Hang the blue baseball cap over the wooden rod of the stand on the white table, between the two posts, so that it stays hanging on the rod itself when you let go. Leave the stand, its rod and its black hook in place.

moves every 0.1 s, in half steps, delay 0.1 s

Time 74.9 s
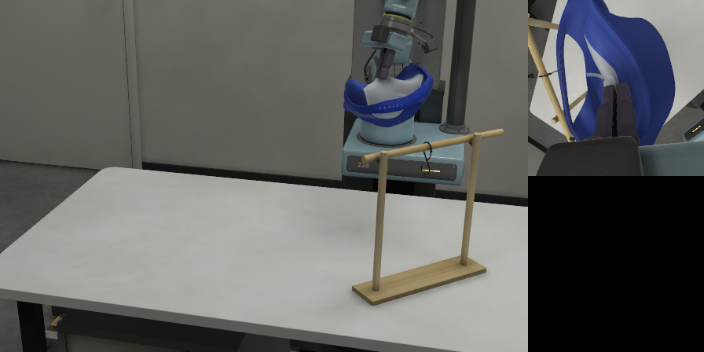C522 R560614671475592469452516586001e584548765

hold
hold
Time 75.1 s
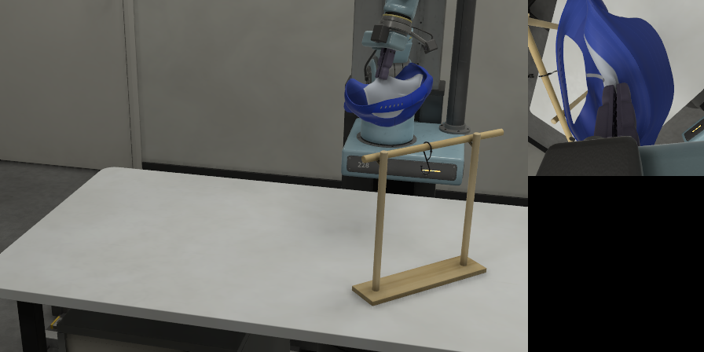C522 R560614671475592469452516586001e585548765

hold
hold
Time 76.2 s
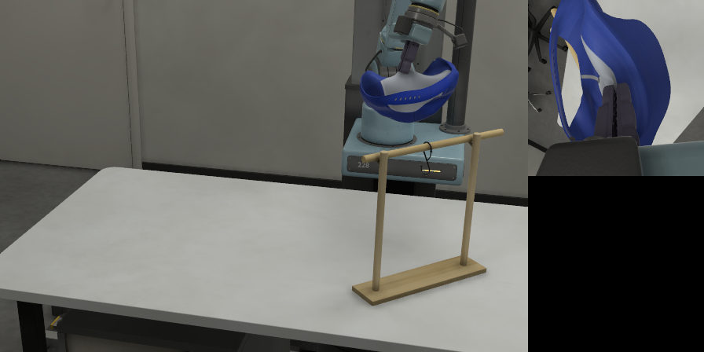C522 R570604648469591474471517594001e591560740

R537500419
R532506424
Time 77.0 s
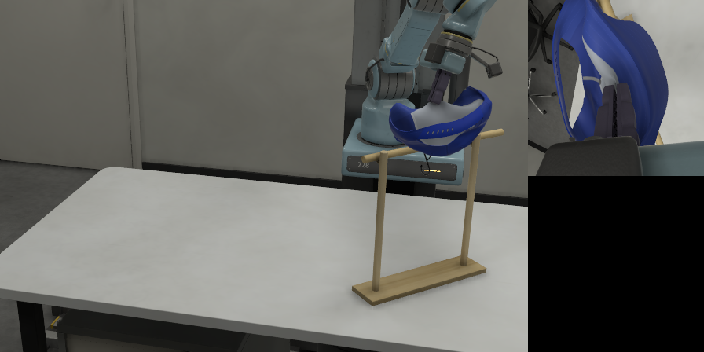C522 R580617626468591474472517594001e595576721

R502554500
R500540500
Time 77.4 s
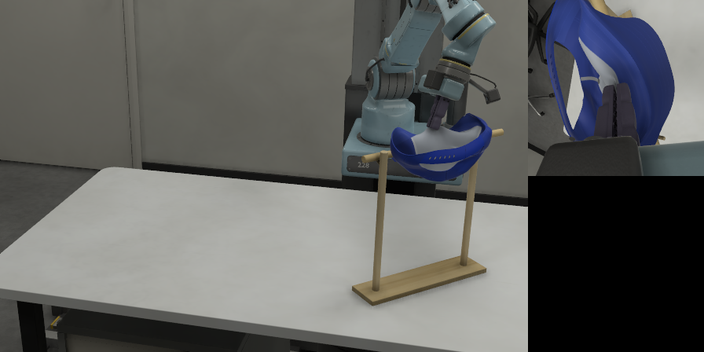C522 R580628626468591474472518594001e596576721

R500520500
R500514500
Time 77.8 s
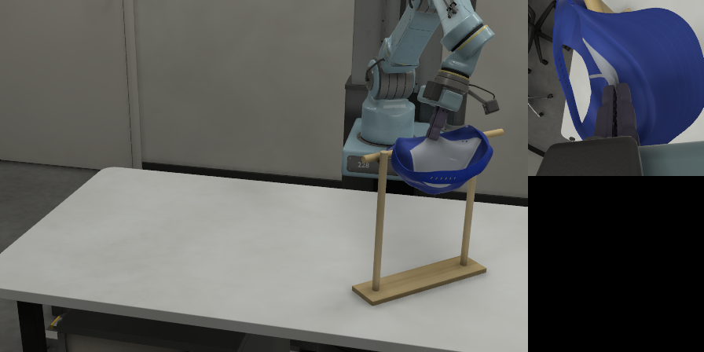C522 R580632626468591474472518594001e596576720

hold
hold
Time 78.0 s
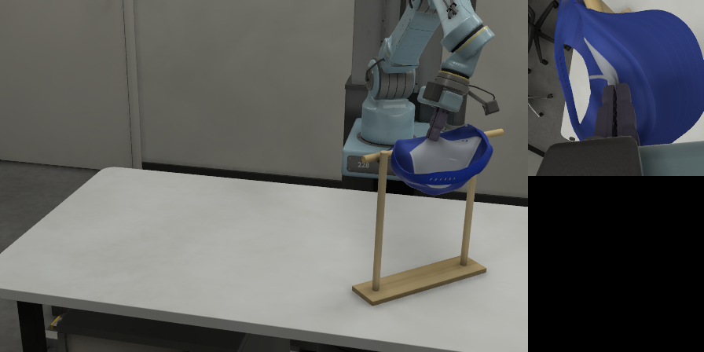C522 R580632626468591474472518594001e596576720

hold
hold
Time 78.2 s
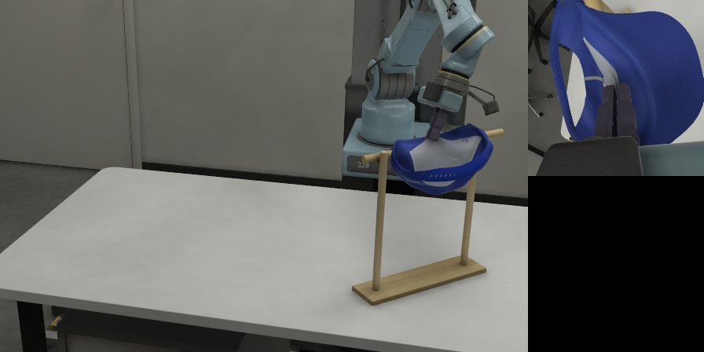C522 R580632626468591474472518594001e596576720

hold
hold
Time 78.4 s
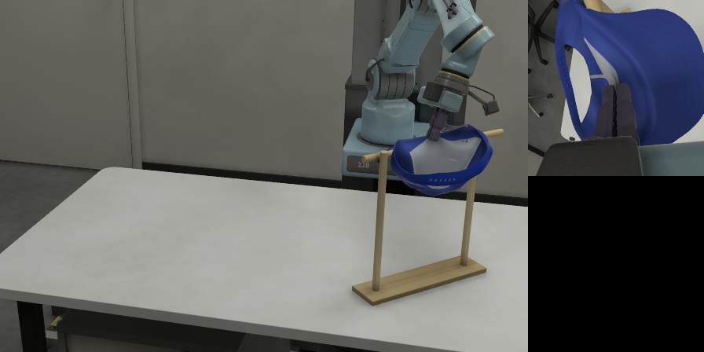C522 R580632626468591474472518594001e596576720

hold
hold
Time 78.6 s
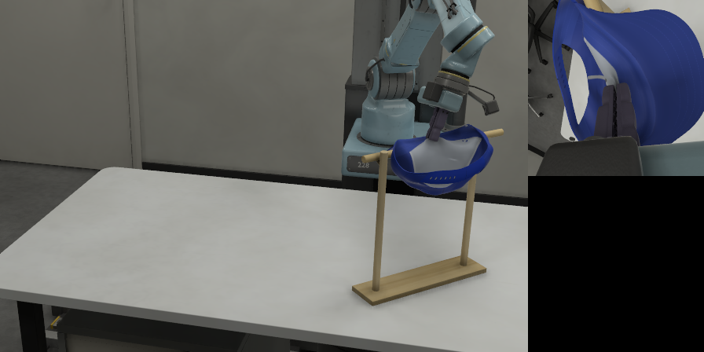C522 R580632626468591474472518594001e596576720

hold
hold
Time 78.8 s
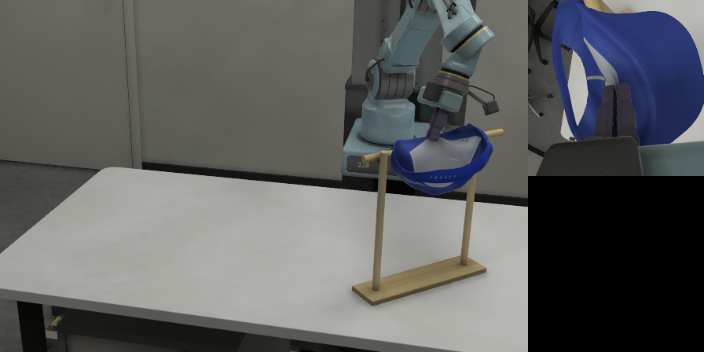C522 R580632626468591474472518594001e596576720

hold
hold
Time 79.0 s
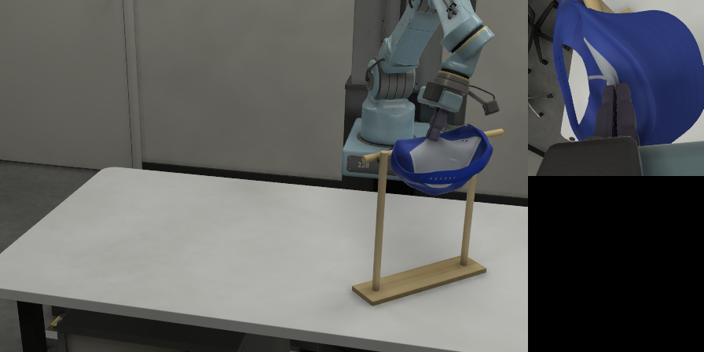C522 R580632626468591474472518594001e596576720

hold
R500500500500500500512
hold
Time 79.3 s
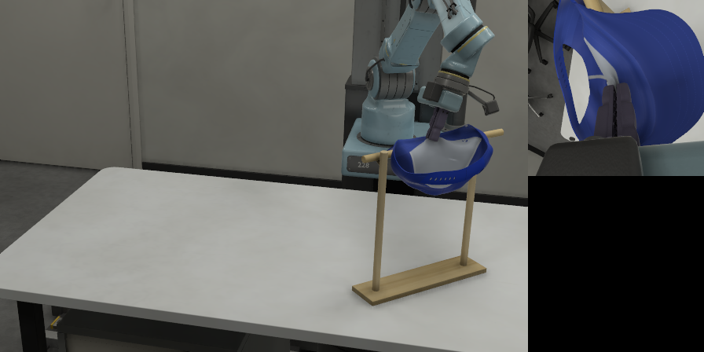C522 R580632626468591474472518594001e596576720

hold
hold
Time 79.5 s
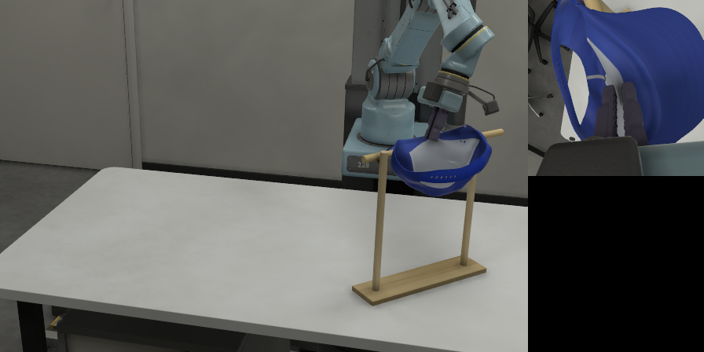C522 R580632626468591474472518594014e596576720

hold
hold
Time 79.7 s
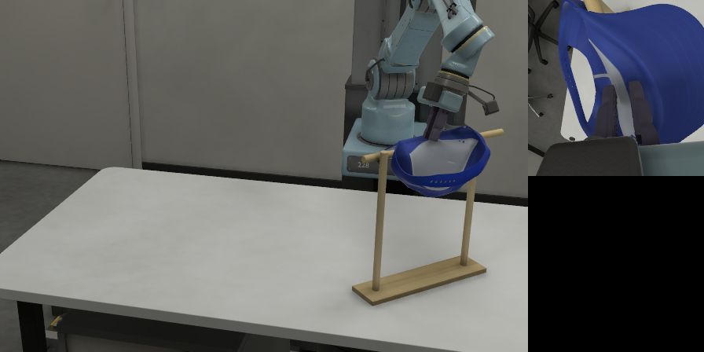C522 R580632626468591474472518594014e596576720

hold
hold
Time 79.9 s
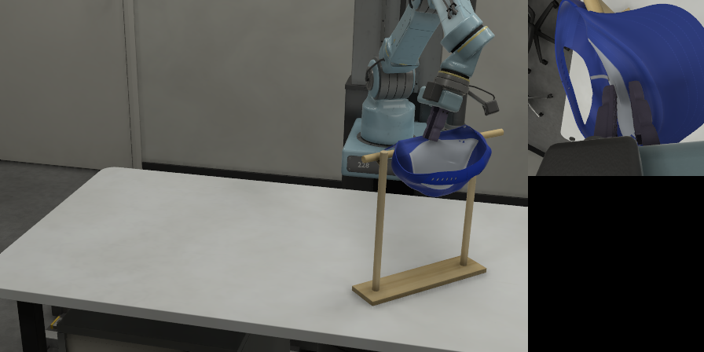C522 R580632626468591474472518594014e596576720

hold
hold
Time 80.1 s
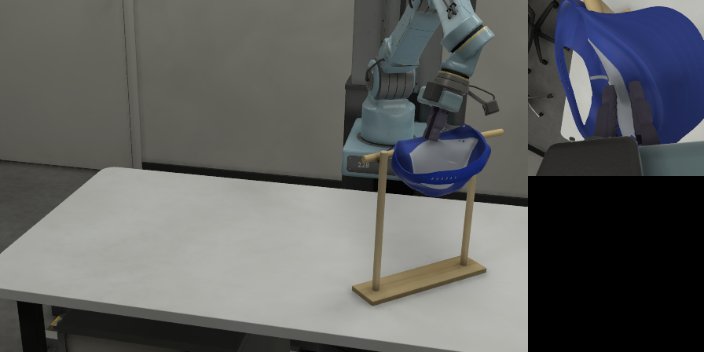C522 R580632626468591474472518594014e596576720

hold
hold
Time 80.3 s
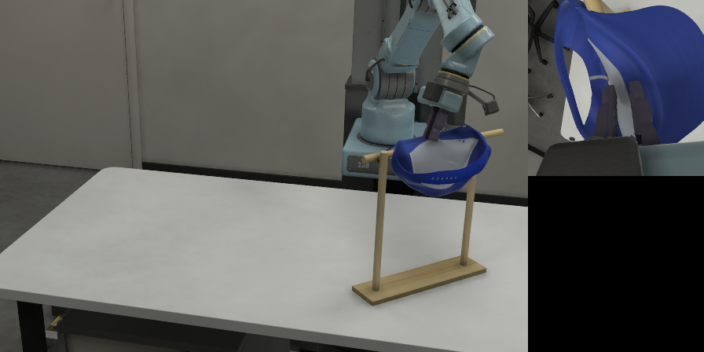C522 R580632626468591474472518594014e596576720

hold
hold
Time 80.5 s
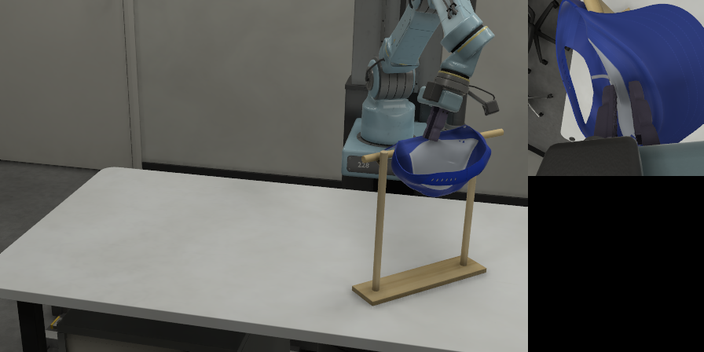C522 R580632626468591474472518594014e596576720

R500496500
R500494500
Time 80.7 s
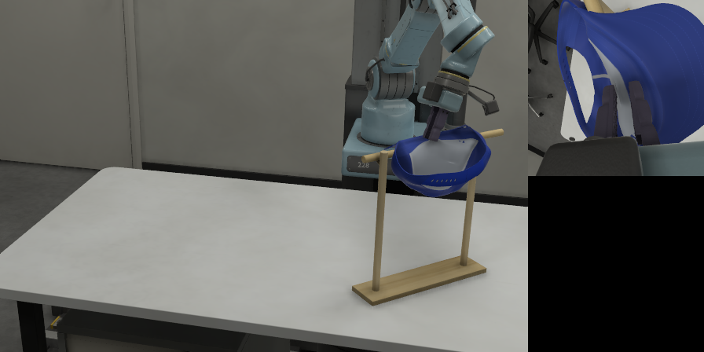C522 R580632626468591474472518594014e596576720

R500490500
R500482500500500500503
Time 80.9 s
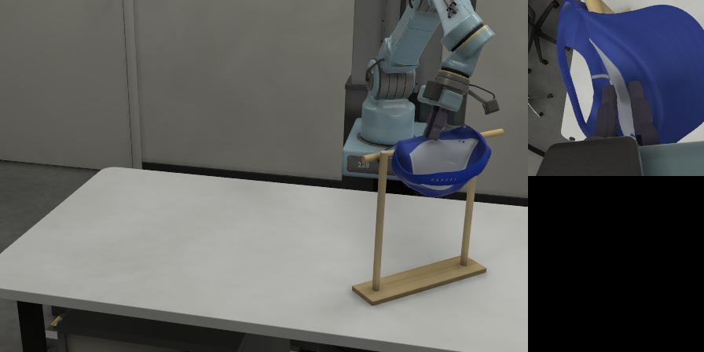C522 R580631626468591474472518594014e596576720

R500464500
R500448500
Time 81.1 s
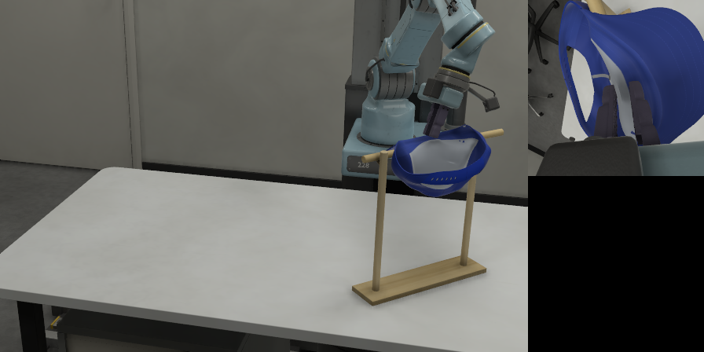C522 R580629626469591474472518594017e596576721

R497438505
R492434512500500500512
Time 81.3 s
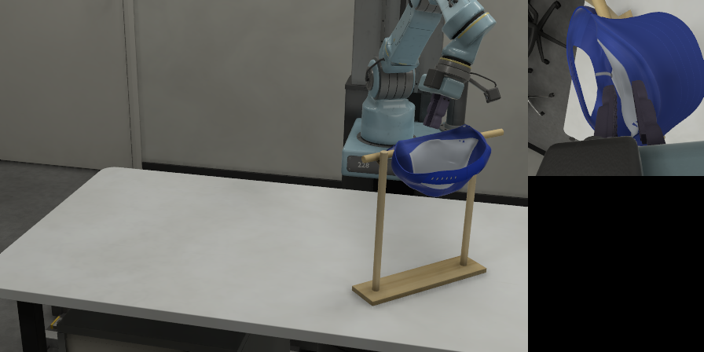C522 R580622626468591474472518594017e595575721

R483444530
R475460548500500500518
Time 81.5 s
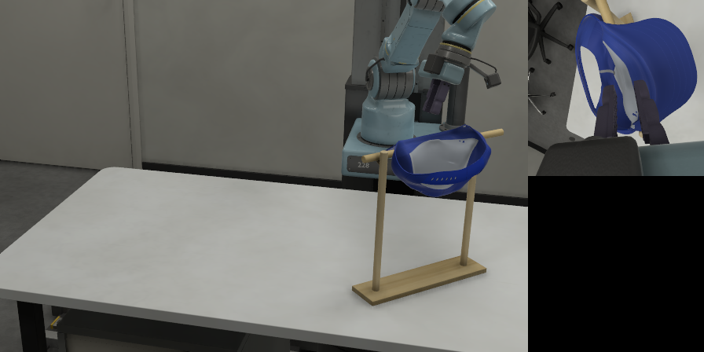C522 R579615628469591473472518594028e595572724

R462472567
R455482580500500500518
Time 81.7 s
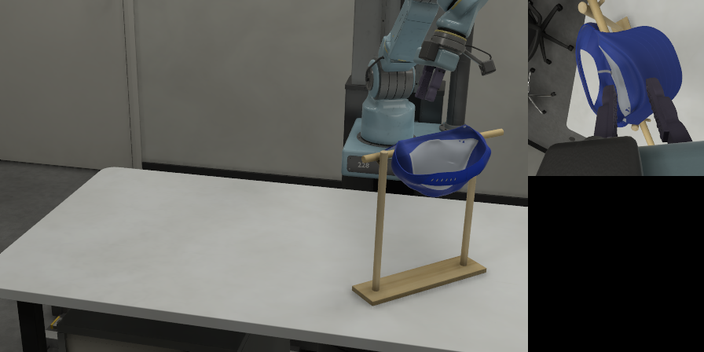C522 R576612634469591473472518594040e593566731

R452486589
R454488588502500500518
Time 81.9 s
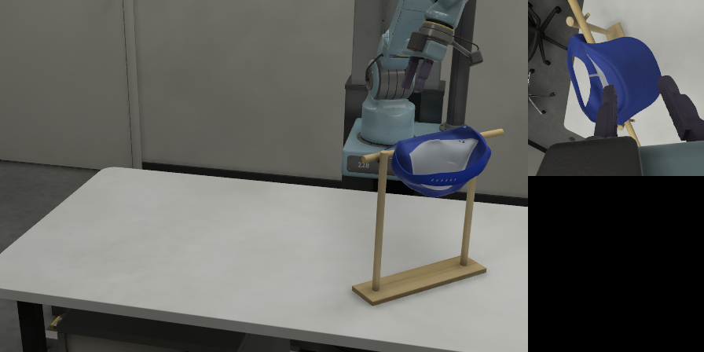C522 R570610643469591473472518594052e591559740

R452490587
R455490582500500500513
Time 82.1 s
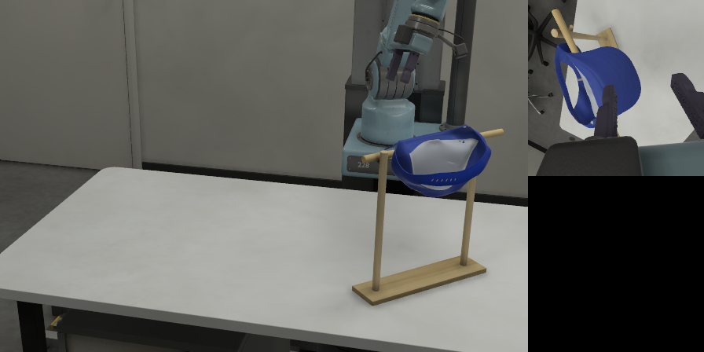C522 R565609653469591474472518594065e588555749

R463490570
R474492552
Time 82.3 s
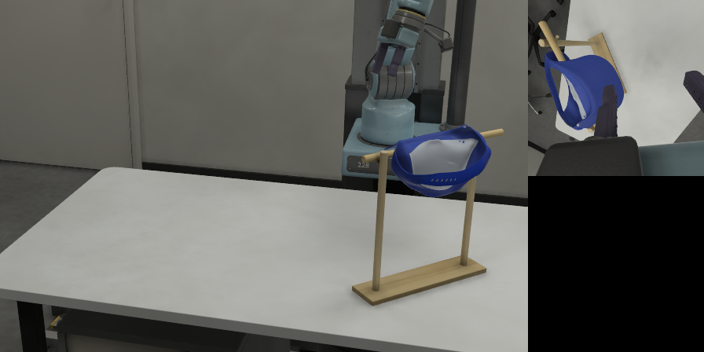C522 R560608662469591473471518594072e587551757

R485498525
hold
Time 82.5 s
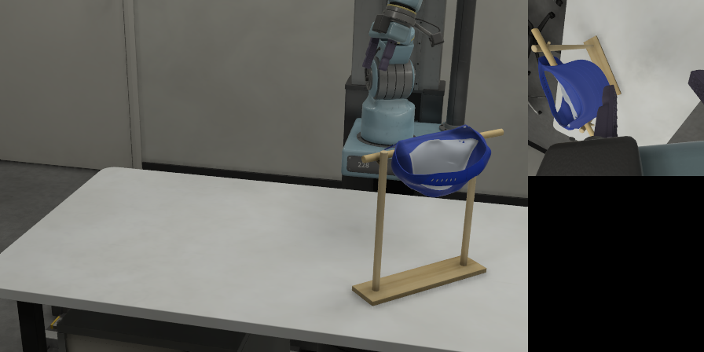C522 R558607667469591473471518594072e586550760

hold
hold
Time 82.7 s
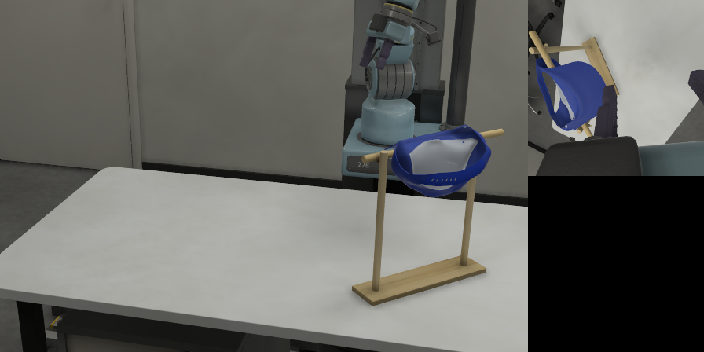C522 R558607667469591473472518594072e586550760

hold
hold
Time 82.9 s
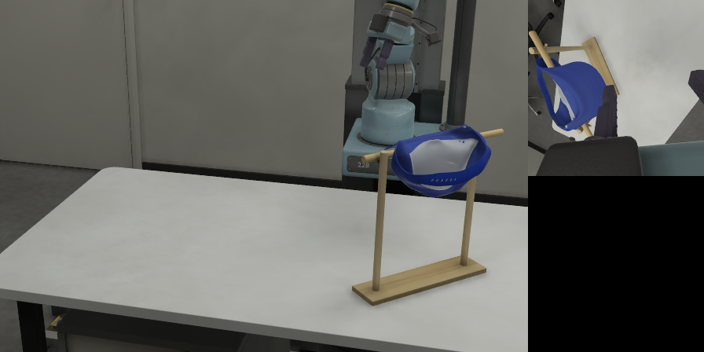C522 R558607667469591473472518594072e586550760

hold
hold
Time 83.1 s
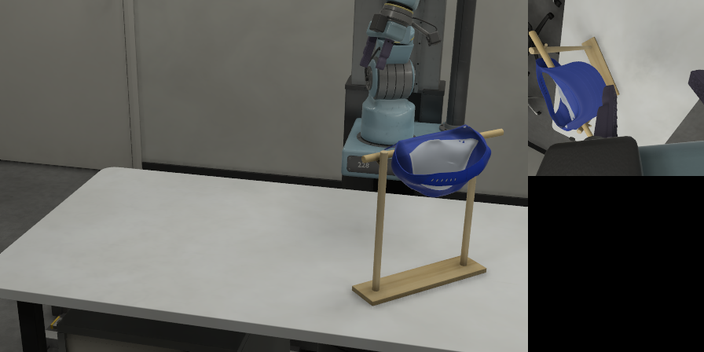C522 R558607667469591473472518594072e586550760

hold
hold
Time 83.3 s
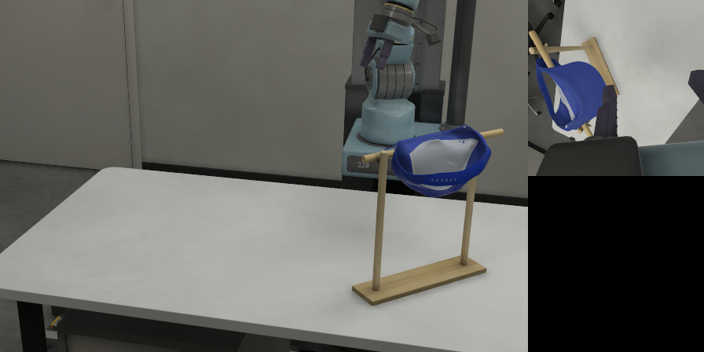C522 R558607667469591473472518594072e586550760

hold
hold
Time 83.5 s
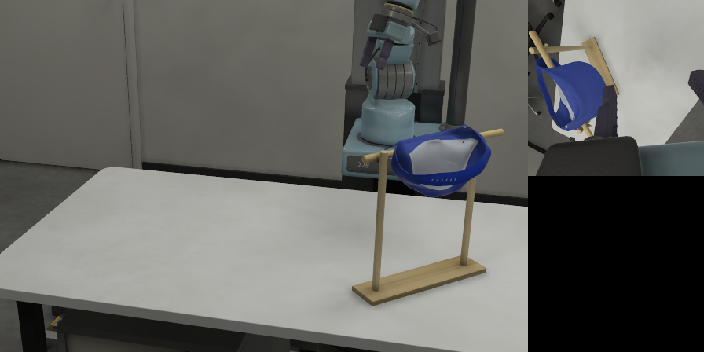C522 R558607667469591473472518594072e586550760

done
